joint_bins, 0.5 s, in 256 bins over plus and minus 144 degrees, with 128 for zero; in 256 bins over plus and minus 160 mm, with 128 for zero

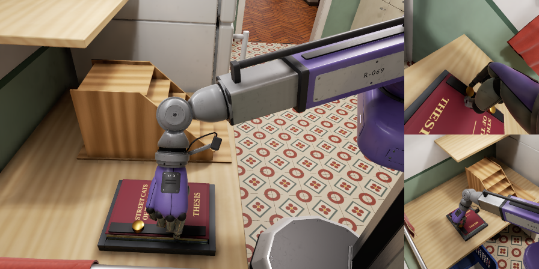R joints -39 79 118 37 -71 -84, 453 465 58, 1 0 -100, -38 92 -1, 6, tips 12 28 122, 15 66 122, 7 32 70, -7 29 65, -17 31 56. Torso joints 699. Base. Camera 288 774 576, 29 -73 -62, -92 -40 4

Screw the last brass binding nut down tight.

127 129 164 126 115 112 0 132 155 115 133 102 118 128 127 127 128 127 127 129 128 126 128 128 128 128
